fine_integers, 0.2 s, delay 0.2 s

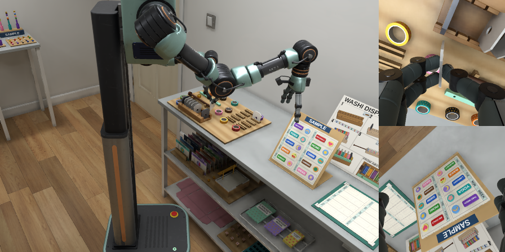R 594 -113 306, 0 0 -100, 0 100 0, 126, tips 0 -75 146, 12 74 147, -12 74 147. L 342 316 109, 11 4 -99, -81 58 -7, 0, tips 0 6 145, 12 -8 146, -12 -8 146. Base. Camera 115 -1217 943, 6 84 -55, 100 -5 4
59364,-11294,30637,-1,-31383,18,12610,0,-7488,14559,1151,7362,14674,-1152,7362,14674,34232,31619,10850,-13943,26881,-235,0,0,611,14473,1151,-786,14580,-1151,-776,14594,0,0,0

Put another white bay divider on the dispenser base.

59351,-11294,30656,-1,-31403,12,12610,0,-7487,14560,1152,7360,14675,-1151,7360,14675,28137,30752,10227,-9142,28711,-285,0,0,-1817,12974,1152,981,13692,-1151,994,13698,8,4,1
